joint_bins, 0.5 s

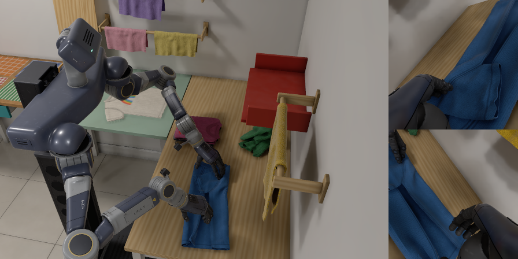R joints 62 76 -100 115 53 -56 36, 458 -161 902, 0 0 -100, 90 43 0, 45, tips 15 16 124, 21 77 125, 4 77 125, -13 77 121, -27 79 110. L joints 61 67 -113 109 31 -45 47, 464 141 822, 6 -3 -100, -91 41 -7, 96, tips 15 14 122, 21 -104 125, 4 -106 126, -13 -107 122, -28 -102 104. Torso joints 567. Base. Camera 591 -945 1982, -13 75 -64, 99 17 0

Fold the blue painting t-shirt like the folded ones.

128 127 127 128 127 129 128 121 128 128 128 128 128 128 128 128 128 128 128 128 128 128 128 122 123 133 125 120 115 142 255 128 128 128 128 128 128 128 128 128 128 128 128 128 128 128 129 128 128 128
